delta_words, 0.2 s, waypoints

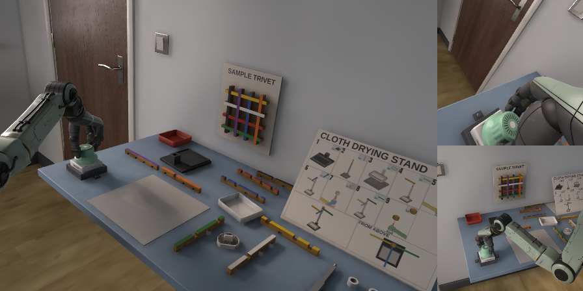R -414 535 1088, -2 100 0, 27 0 96, 58, tips 20 17 148, 31 94 150, 8 94 150, -13 48 79. Base. Camera 1421, 4 40 91, 100 -9 0

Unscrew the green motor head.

R right 0 cw 15 tipright 1 close 1t500499500i500501500m500501500r500500500
